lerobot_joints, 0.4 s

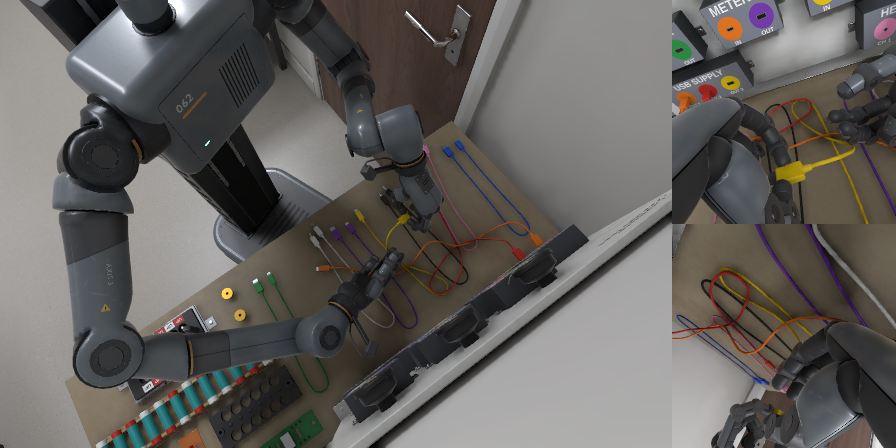R joints 46 62 -83 94 -7 38 -119, 518 -28 101, 9 95 31, -4 31 -95, 24, tips 17 26 124, 25 67 125, 6 67 124, -13 40 67. L joints 15 23 -32 125 18 -91 47, 494 63 93, -15 -21 -97, -99 9 13, 3, tips 16 -32 107, 25 -58 109, 6 -45 63, -14 -43 56. Torso joints 661. Base. Camera 587 -229 911, -25 23 -94, 82 56 -8
{"right_j1.pos": 45.9, "right_j2.pos": 62.0, "right_j3.pos": -83.0, "right_j4.pos": 93.9, "right_j5.pos": -7.4, "right_j6.pos": 38.1, "right_j7.pos": -119.0, "right_grip.pos": 25, "right_thumb_x.pos": 17.0, "right_thumb_y.pos": 26.4, "right_thumb_z.pos": 123.5, "right_index_x.pos": 25.4, "right_index_y.pos": 67.4, "right_index_z.pos": 124.8, "right_middle_x.pos": 5.6, "right_middle_y.pos": 67.1, "right_middle_z.pos": 124.4, "right_ring_x.pos": -13.1, "right_ring_y.pos": 40.0, "right_ring_z.pos": 66.8, "left_j1.pos": 14.6, "left_j2.pos": 22.5, "left_j3.pos": -32.0, "left_j4.pos": 124.5, "left_j5.pos": 18.4, "left_j6.pos": -91.2, "left_j7.pos": 46.9, "left_grip.pos": 4, "left_thumb_x.pos": 16.3, "left_thumb_y.pos": -31.8, "left_thumb_z.pos": 106.7, "left_index_x.pos": 24.9, "left_index_y.pos": -58.1, "left_index_z.pos": 109.0, "left_middle_x.pos": 5.6, "left_middle_y.pos": -45.2, "left_middle_z.pos": 63.3, "left_ring_x.pos": -13.5, "left_ring_y.pos": -42.5, "left_ring_z.pos": 56.2, "t1.pos": 661.3, "forward.pos": 0.0, "left.pos": 0.0, "turn_left.pos": 0.0}

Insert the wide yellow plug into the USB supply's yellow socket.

{"right_j1.pos": 45.9, "right_j2.pos": 62.0, "right_j3.pos": -83.0, "right_j4.pos": 93.9, "right_j5.pos": -7.4, "right_j6.pos": 38.0, "right_j7.pos": -118.9, "right_grip.pos": 25, "right_thumb_x.pos": 17.1, "right_thumb_y.pos": 25.9, "right_thumb_z.pos": 123.4, "right_index_x.pos": 25.6, "right_index_y.pos": 67.4, "right_index_z.pos": 124.9, "right_middle_x.pos": 5.6, "right_middle_y.pos": 67.1, "right_middle_z.pos": 124.1, "right_ring_x.pos": -13.2, "right_ring_y.pos": 40.0, "right_ring_z.pos": 66.9, "left_j1.pos": 29.6, "left_j2.pos": 26.4, "left_j3.pos": -34.5, "left_j4.pos": 116.0, "left_j5.pos": 34.7, "left_j6.pos": -93.8, "left_j7.pos": 22.1, "left_grip.pos": 0, "left_thumb_x.pos": 19.2, "left_thumb_y.pos": -41.3, "left_thumb_z.pos": 103.3, "left_index_x.pos": 24.0, "left_index_y.pos": -48.2, "left_index_z.pos": 103.1, "left_middle_x.pos": 5.6, "left_middle_y.pos": -45.3, "left_middle_z.pos": 63.2, "left_ring_x.pos": -13.4, "left_ring_y.pos": -42.1, "left_ring_z.pos": 56.4, "t1.pos": 661.2, "forward.pos": 0.1, "left.pos": 0.0, "turn_left.pos": 0.0}
